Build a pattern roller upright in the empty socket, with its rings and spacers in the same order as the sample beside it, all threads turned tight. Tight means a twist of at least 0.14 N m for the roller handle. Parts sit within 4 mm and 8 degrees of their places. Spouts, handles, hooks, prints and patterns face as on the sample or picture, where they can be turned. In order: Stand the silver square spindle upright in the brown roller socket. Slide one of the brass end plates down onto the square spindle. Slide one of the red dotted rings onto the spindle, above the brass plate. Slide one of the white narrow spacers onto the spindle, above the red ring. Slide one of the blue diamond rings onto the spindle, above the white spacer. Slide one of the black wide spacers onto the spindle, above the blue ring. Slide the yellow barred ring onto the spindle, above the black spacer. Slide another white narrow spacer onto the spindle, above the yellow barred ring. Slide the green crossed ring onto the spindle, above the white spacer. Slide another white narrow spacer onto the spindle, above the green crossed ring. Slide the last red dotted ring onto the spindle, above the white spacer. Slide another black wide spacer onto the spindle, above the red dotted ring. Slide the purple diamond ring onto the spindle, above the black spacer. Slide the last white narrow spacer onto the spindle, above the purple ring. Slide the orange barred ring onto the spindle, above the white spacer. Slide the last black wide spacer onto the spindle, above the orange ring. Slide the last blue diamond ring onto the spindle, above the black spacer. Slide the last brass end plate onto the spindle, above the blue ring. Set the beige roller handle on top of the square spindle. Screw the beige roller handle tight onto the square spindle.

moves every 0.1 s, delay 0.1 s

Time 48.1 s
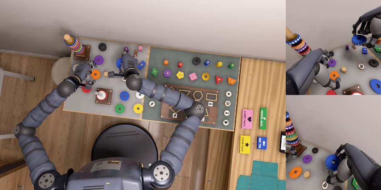C586 R468811309463593505512499599033t516514610i515579612m506545563r490543556l478542551e558786256 L438821309537593500502499400042t514492618i515414619m506456573r490459563l479461557e364803232

R475464467 L508504550501485500500m500500501r500500502l500500502
R474466466500499500500 L508512549501485500500r500500502
R472469464 L506522545501485500500e533497518
R471473463 L504530541501486501500r500501501
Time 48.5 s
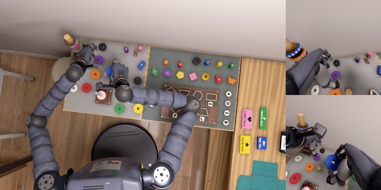C586 R459798296463593505512499599033t516514610i515579612m506545563r490543556l478542551e548780262 L441824329537593507522499402042t515492618i515414619m506456574r490459565l479461559e379801242

R470482461e466486515 L501537535501488501500
R470491460e467484513 L500544529501489500500
R476500468e475484509 L498547522501490500500
R484506478e484486505 L498547514501493500500
